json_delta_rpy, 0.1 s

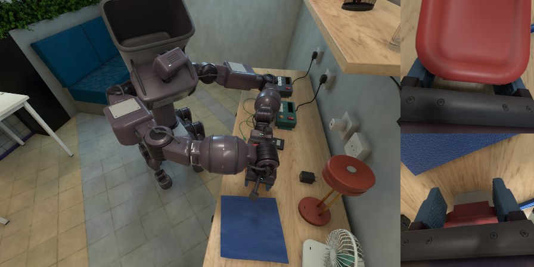R 851 101 50, -5 4 -100, -71 -71 0, 66. L 731 218 23, 55 -56 -62, -71 -70 0, 77. Camera 1080 -229 683, -64 31 -70, 48 87 -6

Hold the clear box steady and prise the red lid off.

{"right": {"grip": 0.64}, "left": {"grip": 0.77}}
